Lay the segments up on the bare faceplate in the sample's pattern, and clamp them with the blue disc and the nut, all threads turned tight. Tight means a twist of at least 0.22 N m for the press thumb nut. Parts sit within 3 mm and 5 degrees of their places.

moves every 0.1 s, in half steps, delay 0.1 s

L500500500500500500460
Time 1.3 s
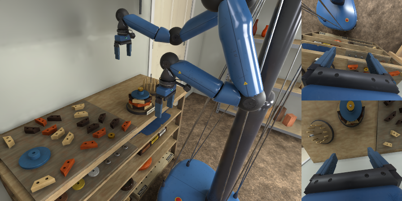C530 R466586520500600500444500417094e542548507 L525616418500600500444500417094e596577386

R503502506500502500500 L487504507500500500460
R509506517500504500500 L469508519500502500460
R517514535500506500500 L441516524500504500460
R523520552500510500500 L411524523500506500467
R529524562500512500500 L397526504500508500500
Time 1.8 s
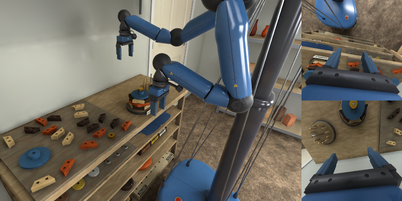C530 R470588528500600500440500420094e545551510 L512620423500600500441500419049e583583393

R534526565500514500500 L399524471500508500500
R538524567500514500500 L410520440500508500500
R542520565500514500500 L423516417499508502500
R543516563500514500500 L435512404499508502500
R543516566500516500500 L443510397499508502500
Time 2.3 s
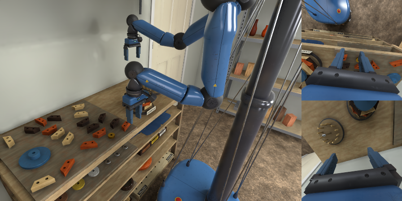C530 R481595548500600500428499430094e552557518 L486626403500600501435501424045e565588404

R543516566500516500500 L447508394497506501500
R544516564501514498500 L453506393497506501500
R546514565501514498500 L458504391499506502500
R549510564500514500500 L463504387499506502500
R551508561500514500500 L467504387498506499500
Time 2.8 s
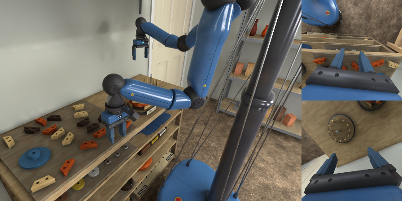C530 R493599564500600499420500440094e560561526 L474628376500600501431501428045e548588402

R551506561500516500500 L469502388498506499500
R548506557502516501500 L469502388497506501500
R546504553503512499500 L469504388497504501500
R536502541501510498500 L475502406497504501500
R524502527 L483500433
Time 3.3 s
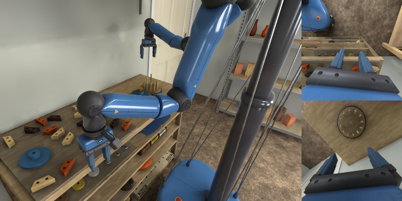C530 R506600579500600500413500451094e567563532 L465628347500600500427500431045e532584389

R513502514500504500500 L491500463500502500500
L496500486
hold
hold
hold
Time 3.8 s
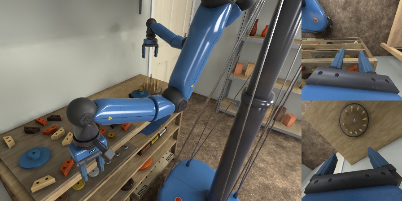C530 R507601581500600500412500453094e568563533 L464628342500600500427500432045e529582386

hold
B500500497
B498501488
R502500501 B496501477
B494501465
B493502456
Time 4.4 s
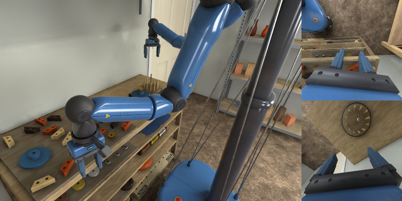C530 R515601584500600500410500457094e575563534 L460629348500600500423500436045e527582390

B492503447
B491503439
B490503433
B489504428
B489504425
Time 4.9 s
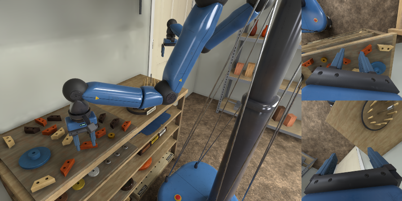C530 R560601597500600500402500482094e602563533 L445628383500600500409500458045e521582405

B489504425
B489504426
R500498500 B489503428
B490503432
B491503439
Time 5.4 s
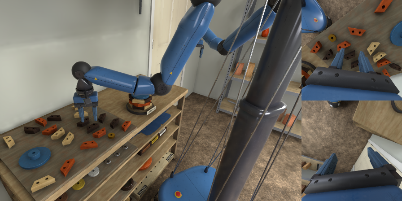C530 R605601598500600500400500508094e632563524 L440628421500600500402500482045e519582424

B492503447
B493502455
B495502465
B497501476
B498500488
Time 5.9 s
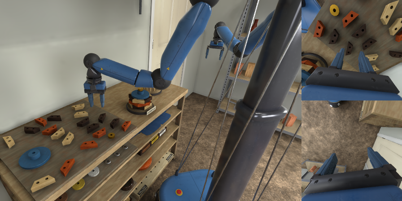C530 R637600591500600500403500526094e648563515 L442628447500600500400500501045e520582435

hold
hold
hold
hold
hold
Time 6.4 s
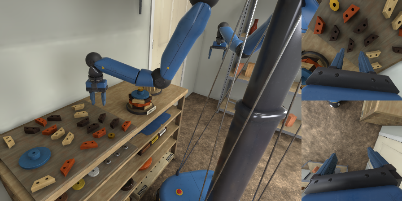C530 R638601591500600500404500526094e648563515 L442628448500600500400500501045e520582435

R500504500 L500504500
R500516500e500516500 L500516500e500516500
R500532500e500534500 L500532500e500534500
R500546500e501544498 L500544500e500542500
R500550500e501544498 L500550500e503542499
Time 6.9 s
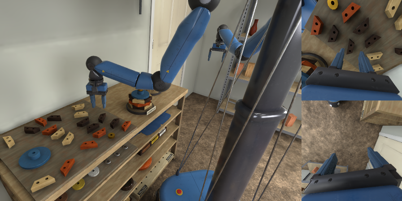C530 R638608591500600500404500526094e648570514 L442635448500600500400500501045e520588435

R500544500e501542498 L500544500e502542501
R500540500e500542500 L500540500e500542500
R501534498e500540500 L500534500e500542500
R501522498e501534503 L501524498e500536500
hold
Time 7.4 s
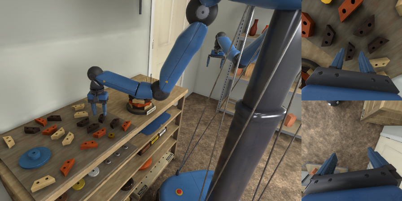C530 R638618591500600500404500526094e648581514 L442646448500600500400500501045e520600435

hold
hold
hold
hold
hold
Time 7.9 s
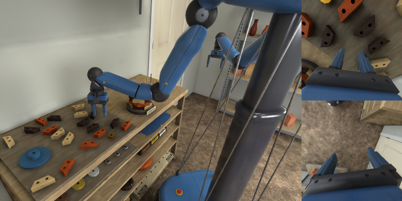C530 R638618591500600500404500526094e648581515 L442646448500600500400500501045e520600435

L488500516500498500500
L478502531
L476510530500498500500
L480520523
R500500500 L488526514499498502500
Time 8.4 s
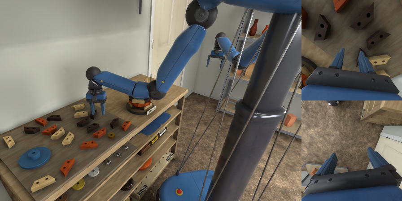C530 R638618591500600500404500526094e648581515 L437649454500600500400500500045e515598437

L498530503
L503530499
L503536499501500498460
L503538499500500496460
L503538499499500493460
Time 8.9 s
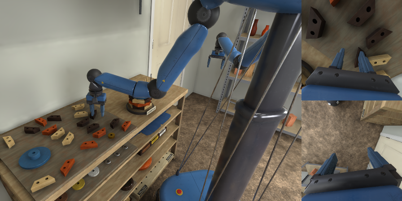C530 R639618591499600500404499526094e648581514 L436651455495600500400495499036e515598438

L505538498500500491460
L517538498500500488471
hold
hold
hold
